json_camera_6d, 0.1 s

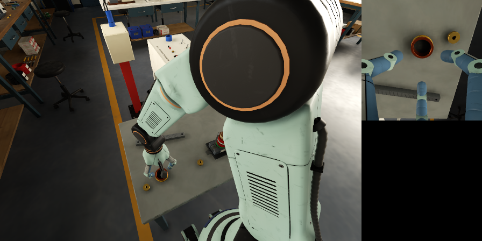R -89 188 623, 1 65 76, -99 -7 7, 68, tips 0 -42 146, 36 21 146, -37 21 146. Base. Camera 709, 0 -65 -76
{"arm": {"position": [-0.089, 0.188, 0.623], "rotation": [-0.101, 0.754, -0.649, -0.995, -0.070, 0.073], "gripper": 0.068, "thumb": [0.000, -0.042, 0.146], "index": [0.036, 0.021, 0.146], "middle": [-0.037, 0.021, 0.146]}, "base": [0.000, 0.000, 0.000]}

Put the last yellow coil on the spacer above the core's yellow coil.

{"arm": {"position": [-0.092, 0.190, 0.623], "rotation": [-0.100, 0.752, -0.651, -0.995, -0.074, 0.068], "gripper": 0.069, "thumb": [0.000, -0.042, 0.146], "index": [0.037, 0.021, 0.146], "middle": [-0.037, 0.022, 0.146]}, "base": [0.000, 0.000, 0.000]}
